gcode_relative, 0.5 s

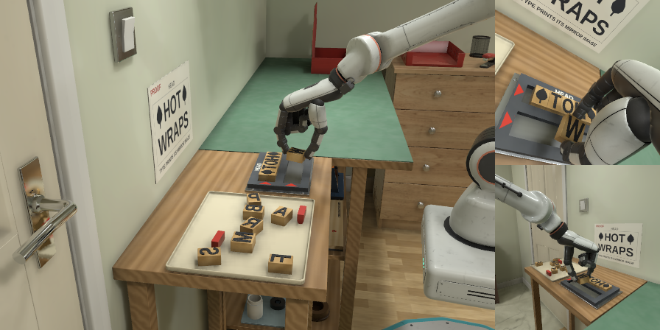R 505 -70 872, 8 -1 -100, 99 -12 8, 22, tips 21 37 176, 22 96 178, 9 64 89, -14 61 79, -31 59 72. Base. Camera 286 1058 1320, 27 -88 -39, -96 -29 -1

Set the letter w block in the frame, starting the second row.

G91 G1 X7.3 Y-41.1 Z-3.6 A0.4 B-1.0 C9.7 S6.5
